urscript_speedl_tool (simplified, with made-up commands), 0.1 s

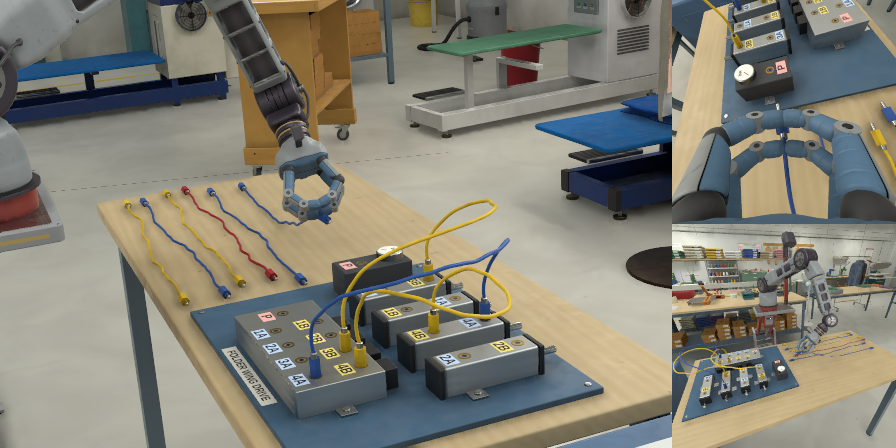R -68 562 1764, 26 69 -68, -96 15 -22, 0, tips 18 -5 131, 18 4 131, -18 7 130, -18 -7 130. Base. Camera 661, -2 31 95, 100 7 0

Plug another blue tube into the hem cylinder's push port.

speedl(in_tool([0.227, -0.070, -0.054, 0.04, -0.08, 1.42]), a=5)
rq_move(254)
set_thumb([0.000, 0.000, 0.000])
set_index([0.000, -0.007, 0.011])
set_middle([0.000, 0.000, 0.000])
set_ring([0.000, 0.000, 0.000])
set_base([0.000, 0.000, 0.00])
